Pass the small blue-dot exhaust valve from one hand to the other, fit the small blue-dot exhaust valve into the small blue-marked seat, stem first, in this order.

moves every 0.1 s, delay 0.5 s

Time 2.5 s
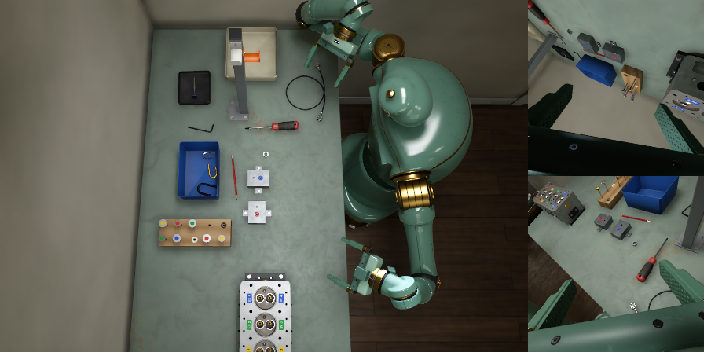C576 R545790403458563435427518565110e540811475 L555810263427552544467529410110e634842245

hold
B500498504
B499494515
B498488530
L501499500 B498482544
B498477555
B497473564
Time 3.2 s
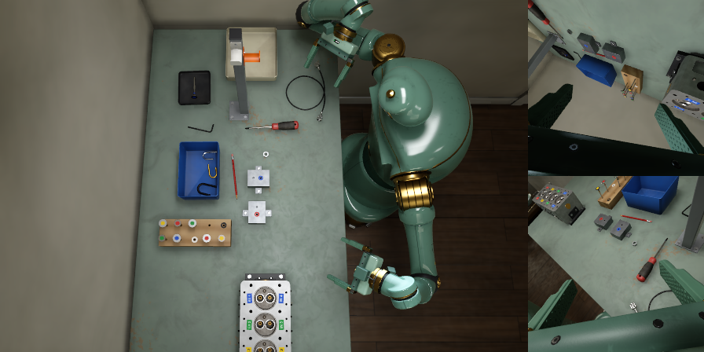C576 R545790403458563435426518565110e540811475 L556810262427552544467530410110e635842246

R501499501 B497471570
B497470572
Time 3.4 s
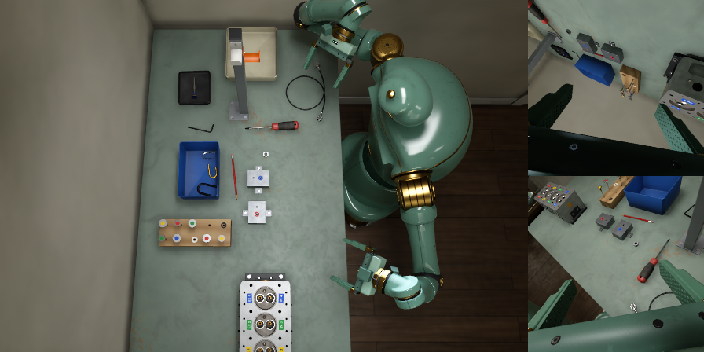C576 R544790401461563433424518562110e536811473 L561810261425552541471530409110e640842248

B497470571
L500500501 B497472566
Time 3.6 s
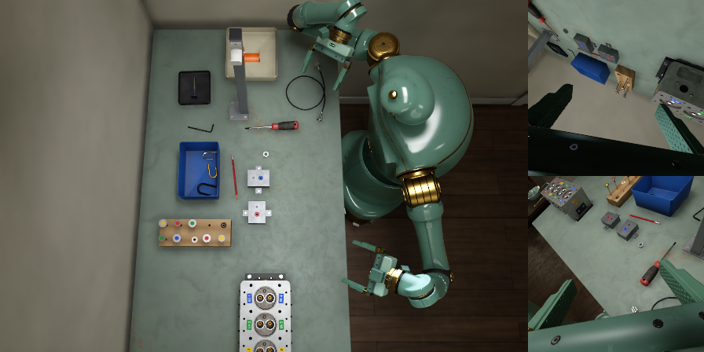C576 R542790397466563430419518556110e529811468 L570810259422552535479530407110e651842253

B498476558
B498481547
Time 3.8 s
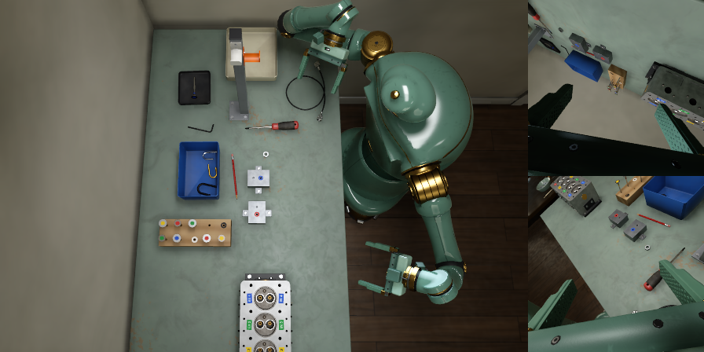C576 R541790394472563428415518549110e524811465 L579810259420552528486530406110e657842256

B498487533
B499492518
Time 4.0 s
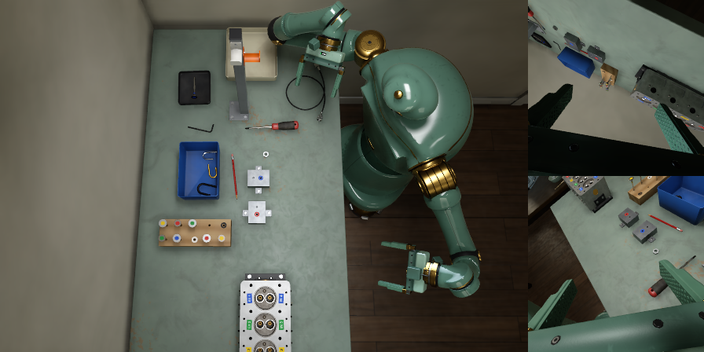C576 R540790389480563425410518540110e515811458 L593810259417552520496530405110e670842265

hold
R500500500
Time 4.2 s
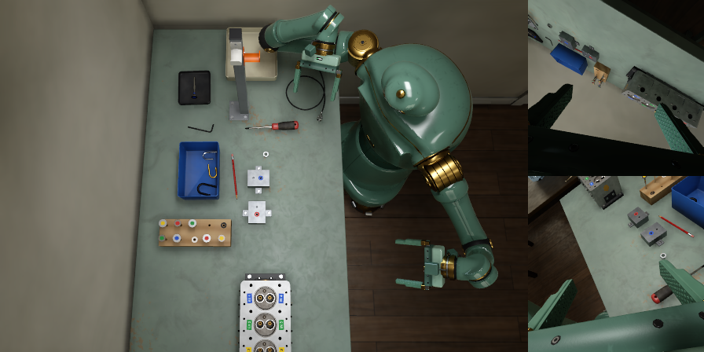C576 R539790384489563423406518529110e505811447 L607810261415552510507529405110e685842278

hold
hold
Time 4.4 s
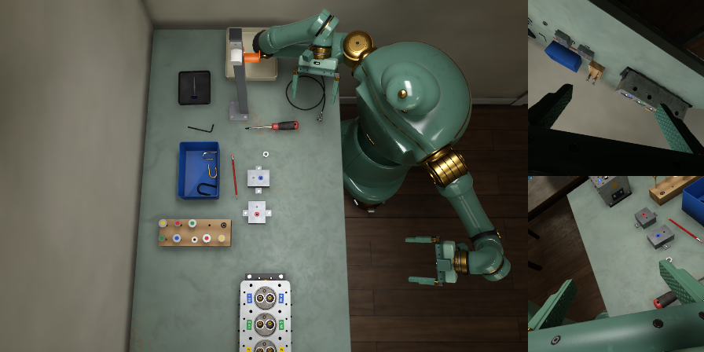C576 R539790381493563423405518524110e501811443 L613810262415552505512529405110e691842283

hold
hold
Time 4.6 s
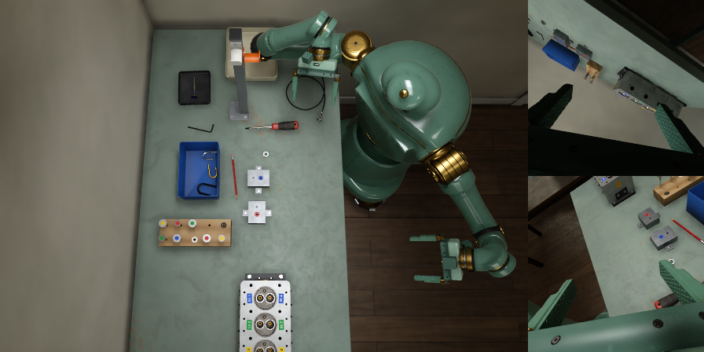C576 R538790381494563422404518523110e500811442 L614810262415552504514529405110e692842285

hold
R496488504500500501489
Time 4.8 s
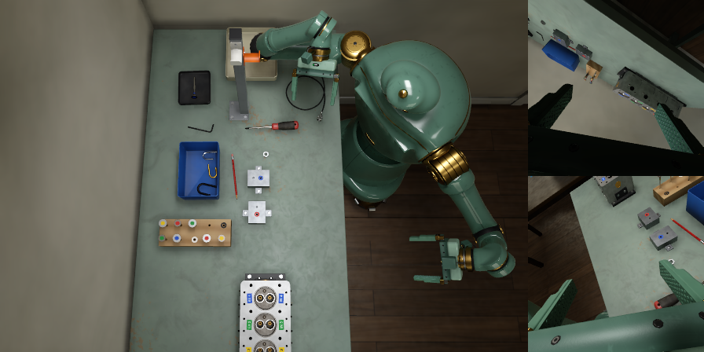C576 R539790381494563422404518523110e500811442 L614810262415552504513530405110e692842285

R491476509500500502478
R486464513500499503500
R482456516500499504490
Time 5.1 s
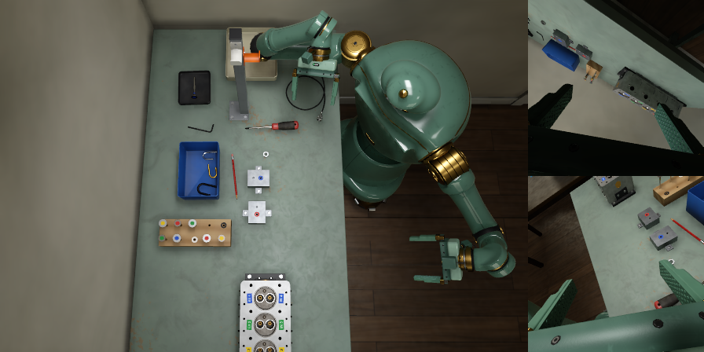C576 R539790381494563422404518523110e500811442 L614810262415552504513530405110e691842284

R480452518500500505500e506464519
R479452519500500505489
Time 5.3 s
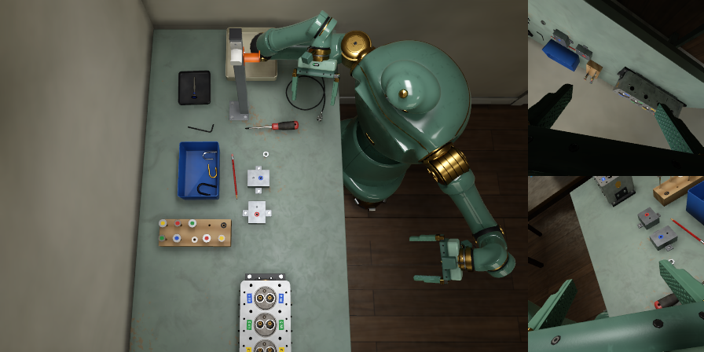C576 R538788382493563422404518523099e500810443 L614810262415552504513530405110e691842284

R478453519499500505500
R477454520499500504489
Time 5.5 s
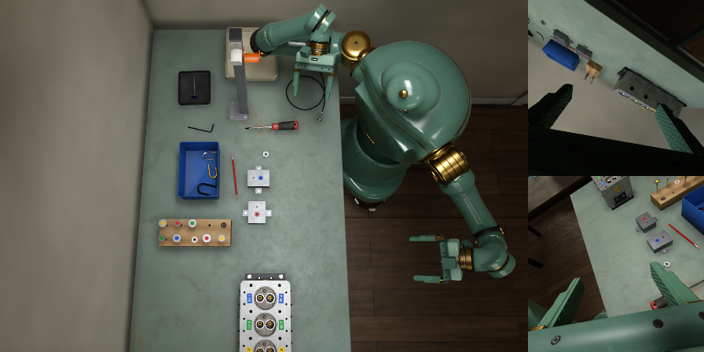C576 R535781384493563423404516522088e500804446 L614810262415552504513530405110e691842284

R476455520499501504500
R474455520498501505489
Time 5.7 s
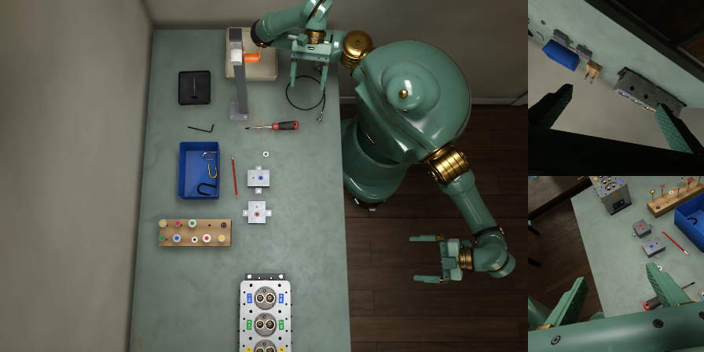C576 R530770388491563423403512522078e502796451 L614810262415552504513529405110e691842284

R472457522498501505500
R470459523498502505500
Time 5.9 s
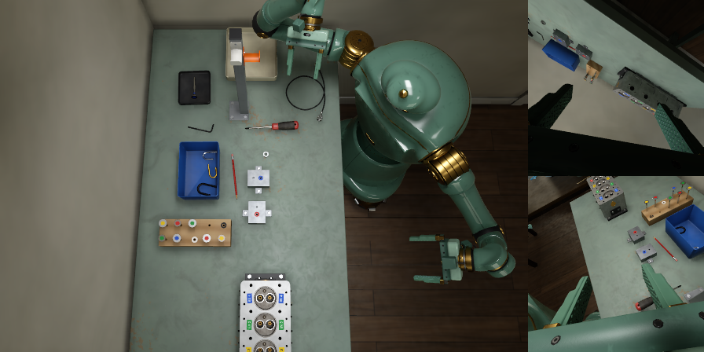C576 R525760392489562423403509521067e504789455 L614810262415552504513530405110e691842284

R468462524498502504500
R465466525498503504500
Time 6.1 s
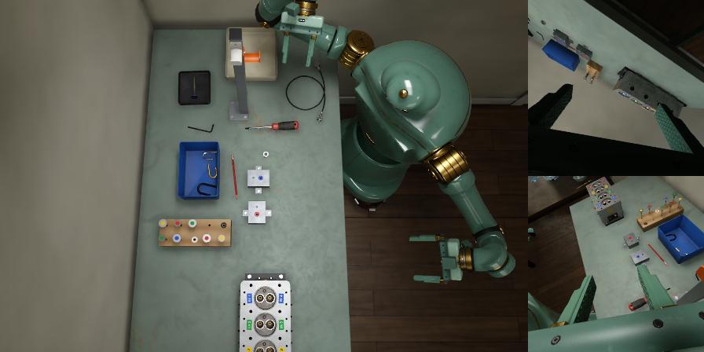C576 R520750396487562422403507521056e507782460 L614810262415552504513529405110e691842284

R460473526498503504500
R456481526500503504500
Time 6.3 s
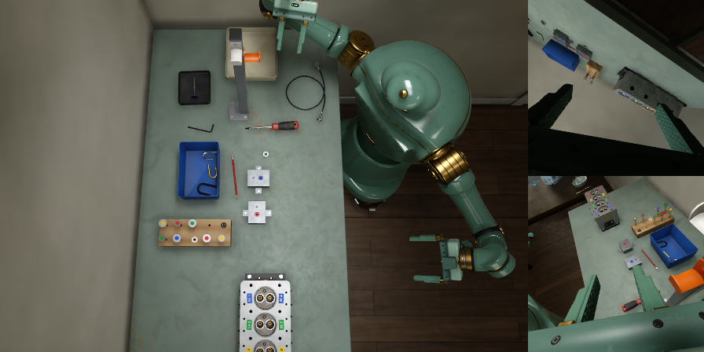C576 R514741401485560422402504521045e510776463 L614810262415552504513530405110e691842284

R453494526502503503500
R452506525503503502500
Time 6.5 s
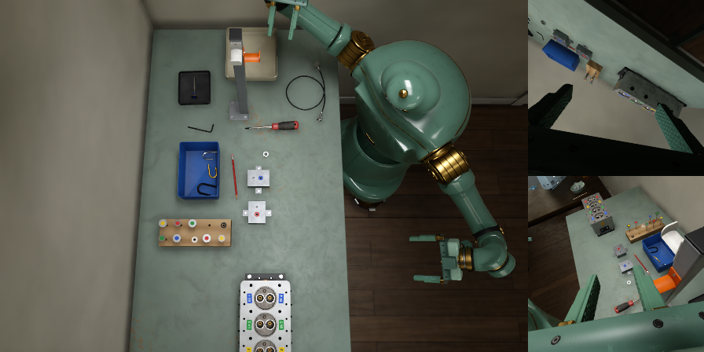C576 R509735405483559421403502522045e512773465 L614810262415552504513529405110e691842284

R453520521505503501500
R456530517507503501500
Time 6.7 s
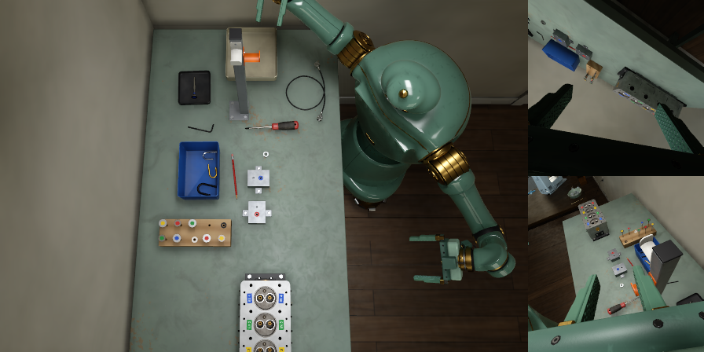C576 R499727412480557421403499524045e517766467 L614810262415552504513530405110e691842284

R461537514509502500500
R465542512510501499500
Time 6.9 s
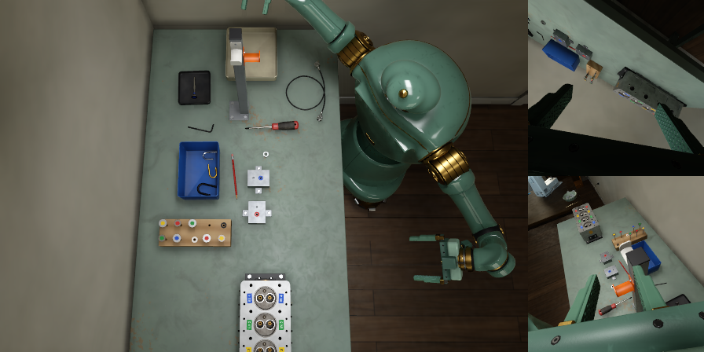C576 R491725416478558421403498525045e519764468 L614810262415552504513530405110e691842284

R468546509510500498500
R471548507510499498500
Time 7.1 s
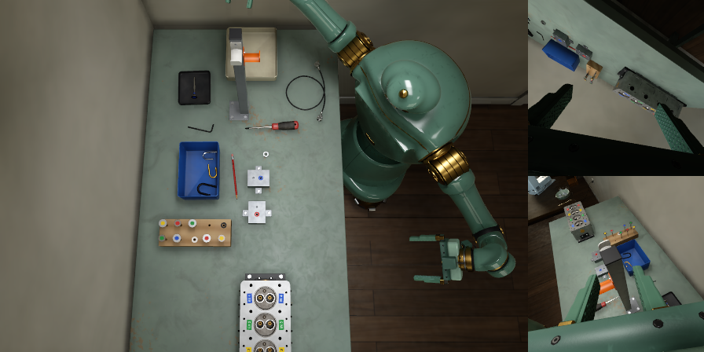C576 R479729422477560424404496526045e521762468 L614810262415552504513530405110e691842284

R474549505511499499500e488520500
R477550504512499499500
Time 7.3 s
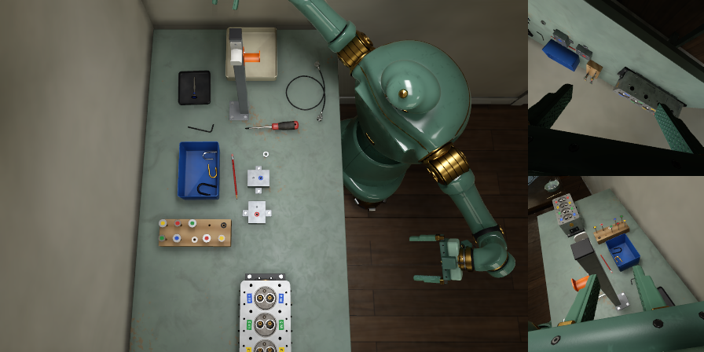C576 R470737425476565428404494527045e519764469 L614810262415552504513530405110e691842284

R479551504512498498500
R480551503511497498500
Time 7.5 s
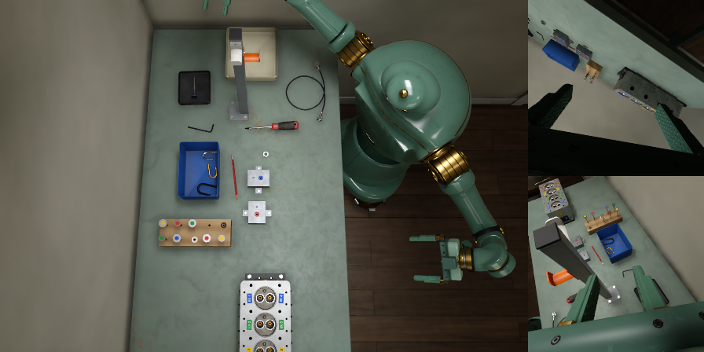C576 R463747427477570433404494527045e518767469 L614810262415552504513529405110e691842284

R481551502511497498500
R482552502512497498500
